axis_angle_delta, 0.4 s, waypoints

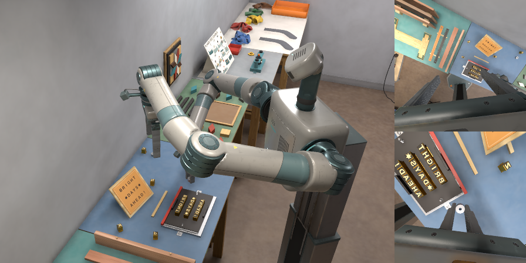R 349 -400 69, 0 0 -100, 31 -95 0, 27. L 569 -103 544, 0 0 -100, 0 -100 0, 128. Base. Camera 729 989 1359, -23 -79 -57, -96 26 3

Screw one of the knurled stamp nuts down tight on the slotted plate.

right position: -0.7 7.5 -0.7; rotation: 0.01 -0.01 1.00 23.2; gripper: 0.1
left position: 0.0 0.0 0.0; rotation: -0.95 -0.32 0.03 0.1
base: 0.0 0.0 0.0
